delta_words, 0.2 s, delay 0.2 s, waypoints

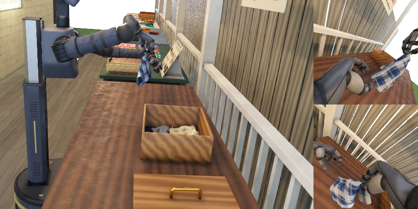R -26 363 1950, 9 100 1, 99 -9 12, 0, tips 13 38 124, 24 47 125, 7 50 125, -10 42 56, -22 42 51. L 8 493 2088, -34 40 -85, -91 7 40, 37, tips 15 -21 125, 23 -73 126, 7 -73 125, -10 -40 66, -22 -39 60. Base. Camera 686, 3 33 94, 100 -8 0

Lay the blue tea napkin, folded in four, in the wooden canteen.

R right 0t504519493i497492497m499492496r500500500l501499501 L right 5 down 2 near 40 tipaway 1 cw 9 tipright 1 open 1t500500500m500500500r500500500l500500500
